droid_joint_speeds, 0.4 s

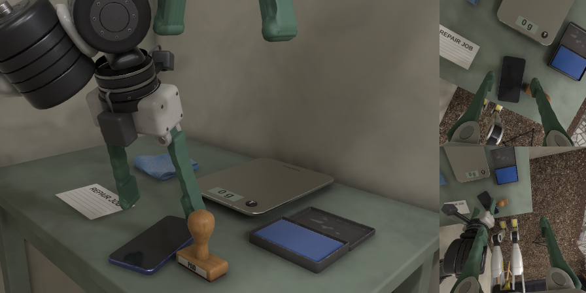R joints 161 12 -135 117 -43 24 -173, 492 -147 284, 0 0 -100, 0 -100 0, 124. L joints 61 -1 -69 92 44 -109 42, 523 -12 60, 29 10 -95, 31 -95 0, 86. Torso joints 449. Camera 206 -439 292, 67 68 -29, 71 -70 0

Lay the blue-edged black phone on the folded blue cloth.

[0.24, -0.10, -0.44, 0.09, 0.45, 0.03, 0.00, 0.00, -0.05, -0.02, 0.13, -0.12, -0.01, 0.12, -0.13, 0.35, -0.001]
